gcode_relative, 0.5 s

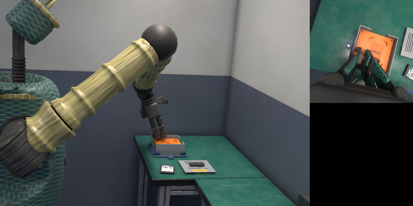R 614 275 872, 37 -3 -93, -6 -100 0, 11. Base. Camera 146 -1425 1430, 24 94 -23, 97 -23 6

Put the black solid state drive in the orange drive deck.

G91 G1 X0.1 Y0.0 Z7.8 A0.0 B0.0 C0.0 S25.8
